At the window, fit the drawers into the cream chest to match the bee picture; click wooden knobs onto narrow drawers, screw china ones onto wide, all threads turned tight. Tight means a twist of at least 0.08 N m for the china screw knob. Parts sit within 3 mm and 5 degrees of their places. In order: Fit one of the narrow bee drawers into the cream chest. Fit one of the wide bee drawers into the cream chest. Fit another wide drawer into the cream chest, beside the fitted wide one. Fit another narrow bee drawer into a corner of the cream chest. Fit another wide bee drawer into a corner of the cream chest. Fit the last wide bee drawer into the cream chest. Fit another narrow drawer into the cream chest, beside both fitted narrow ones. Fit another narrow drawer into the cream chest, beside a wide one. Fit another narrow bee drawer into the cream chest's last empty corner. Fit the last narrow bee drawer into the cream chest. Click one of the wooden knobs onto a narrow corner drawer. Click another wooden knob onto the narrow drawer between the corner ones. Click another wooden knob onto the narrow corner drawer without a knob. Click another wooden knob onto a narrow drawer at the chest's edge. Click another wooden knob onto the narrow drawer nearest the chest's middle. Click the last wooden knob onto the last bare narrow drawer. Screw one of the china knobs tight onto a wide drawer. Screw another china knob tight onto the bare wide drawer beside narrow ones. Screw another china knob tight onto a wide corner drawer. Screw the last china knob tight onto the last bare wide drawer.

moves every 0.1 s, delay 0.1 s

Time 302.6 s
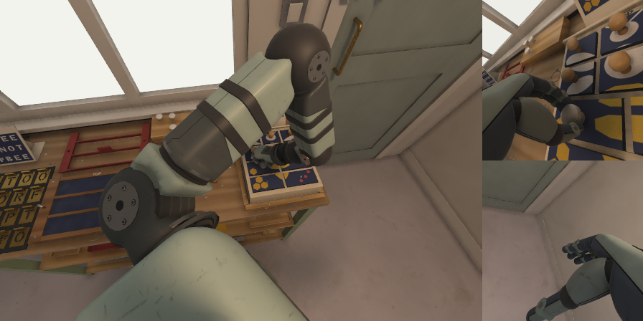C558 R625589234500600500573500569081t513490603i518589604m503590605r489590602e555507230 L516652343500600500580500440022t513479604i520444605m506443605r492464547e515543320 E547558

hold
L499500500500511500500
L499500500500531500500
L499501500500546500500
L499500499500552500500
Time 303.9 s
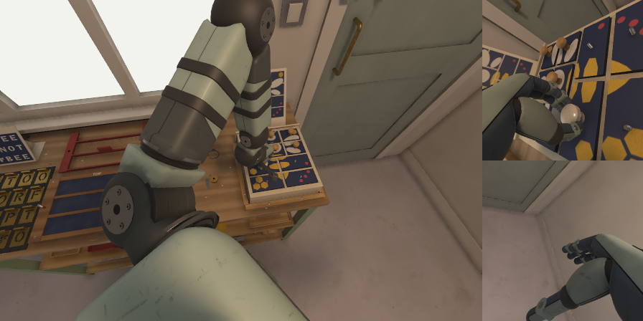C558 R625589234500600500573500569081t513490603i518589604m503590605r489590602e555507230 L517652342501600499442500419022t513478604i519443605m505443605r492464547e492536334 E547558

L498501500501552501500
L498501500501554500500i499506499
L499501500500554500500
L499501500499553500500t498492498i499505499m501504499
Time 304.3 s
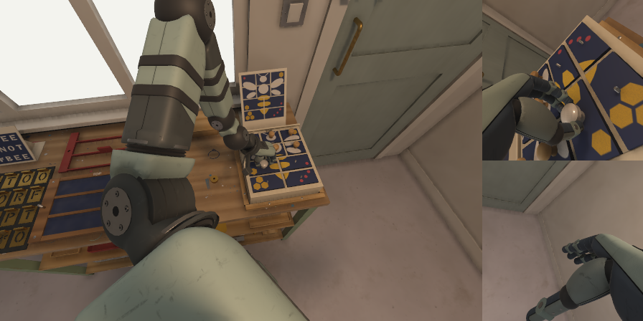C558 R625588234500600500573500569081t513490603i518589604m503590605r489590602e555507230 L517652342500600501403500475022t514478604i520443605m505443605r492464547e473538342 E547558

L499501500499553500500t498493498
L499501500499554501500t497494499i500504499m500503499
L499501500500553501500t498494499i500503499m500502499r500500501
L499500500500553501500
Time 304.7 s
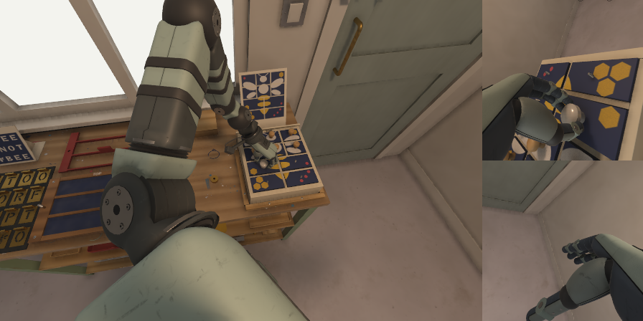C558 R625588234500600500573500569081t513490603i518589604m503590605r489590602e555507230 L517652342501600501412500548023t513479604i520444605m506443605r492464547e478541342 E547558

L499500499499553501500r500500502
L500500499499553501500m500503499
L500500499500553501500t499493498m500504499
L500500499500553501500t499492498i499504499r500500499
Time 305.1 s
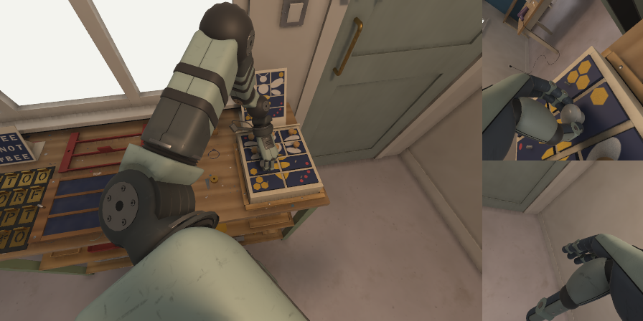C558 R625588234500600500573500569081t513490603i518589604m503590605r489590602e555507230 L517652342501600501468500595023t512479605i520444605m506443605r492464549e492545339 E547558

L500500499500553501500
L500500499500553501500t500491498i499505499m500505499
L500500498500553501500t500490498
L500500498500554501500r500500499
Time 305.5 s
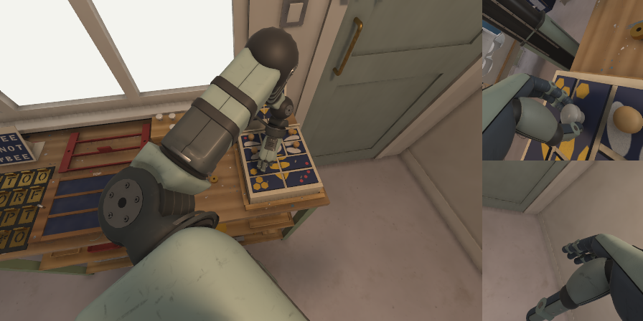C558 R625588233500600500573500569081t513490603i518589604m503590605r489590602e555507230 L516652343502600500541499591023t512479604i520444605m506443605r492464548e510550329 E547558

L501499498500543501500
L501499498500522501500
Lt499492498i499504499m500504499
L499500500t497494499m500503499
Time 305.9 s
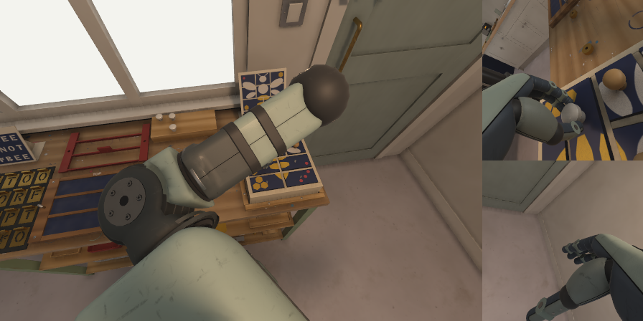C558 R625589234500600500573500569081t513490603i518589604m503590605r489590602e554507230 L516652343501600500584499555022t514478605i520443605m506443606r492464547e524554313 E547558

Lt497495499i499504499r500500501
Lt499497500i500502500m500502500
Lt502500500i501500500m500501500r500500499
Li500499500m500499500r500500499
